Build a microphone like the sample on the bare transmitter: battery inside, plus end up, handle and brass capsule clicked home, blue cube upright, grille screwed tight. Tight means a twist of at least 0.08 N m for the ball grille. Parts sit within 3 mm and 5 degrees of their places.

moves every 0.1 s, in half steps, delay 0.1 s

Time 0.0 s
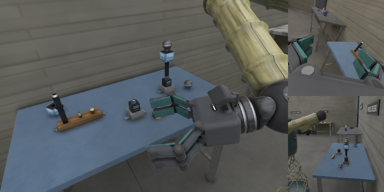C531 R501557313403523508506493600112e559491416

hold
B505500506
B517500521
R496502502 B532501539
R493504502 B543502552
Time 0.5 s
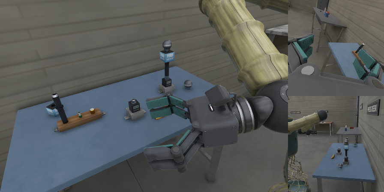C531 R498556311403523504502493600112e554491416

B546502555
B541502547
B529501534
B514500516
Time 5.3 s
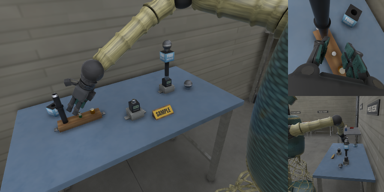C531 R414609412443581513523500597046e539504453

R500524500
R501512498
R501504498
hold
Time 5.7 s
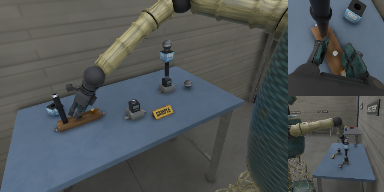C531 R414615412443581513523500597046e538508453

R500500500500500500461
hold
hold
hold
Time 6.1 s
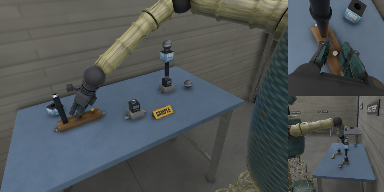C531 R414615412443581513523500597032e538508453

hold
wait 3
R500488500
R500472500
R500450500
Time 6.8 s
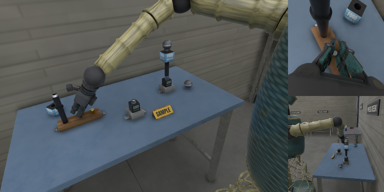C531 R414615412443581513523500597013e538507453

R501432498
R501414498501498498500
R503406500
R503398503500496500500
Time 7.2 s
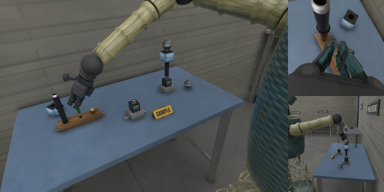C531 R414603412443581513523500597013e541498453

R502394504498496499500
R502394504498494499500
R503402500500494500500
R503428500
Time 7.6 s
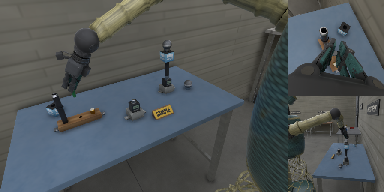C531 R414578413443581511519500598013e547486454

R502454501500498500500
R499480502
hold
hold
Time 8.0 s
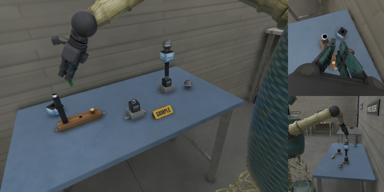C531 R415567413442581510517500599013e551481454

hold
R490500494
R476502485
R461504475
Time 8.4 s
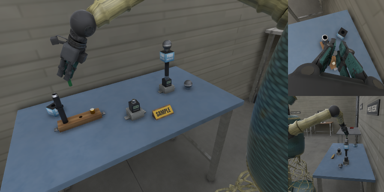C531 R414567413442581510517500599013e550481454

R452504470
R451504472
R455504476
R464504478
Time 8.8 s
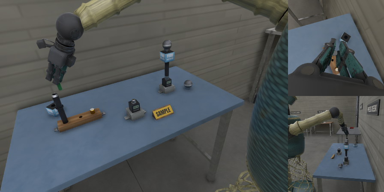C531 R403568407443581510517500599013e542484447

R474506484
R486508491
R493510496
R497514497
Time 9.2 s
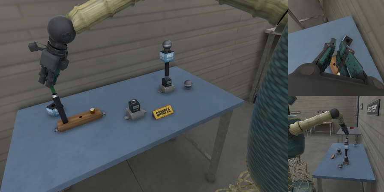C531 R398570404442581510517500598013e537487443

R498518499
R501522498
R503522500
R502522501
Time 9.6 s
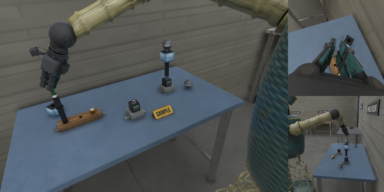C531 R398574404442581510517500599013e535489443

R500520500
R500512500
hold
hold
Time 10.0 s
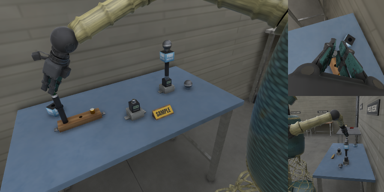C531 R398577404442581510517500599013e535491443

hold
hold
R500500500500500500535
hold
hold
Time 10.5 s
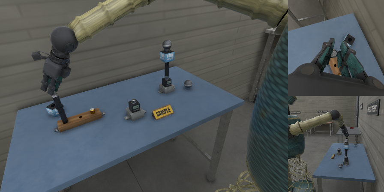C531 R398577404442581510517500599019e535490443

hold
hold
hold
R501506498
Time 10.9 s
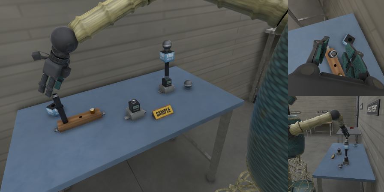C531 R398577404442581510517500599048e535491443

R501514498
R500528500
R500542500
R500550500
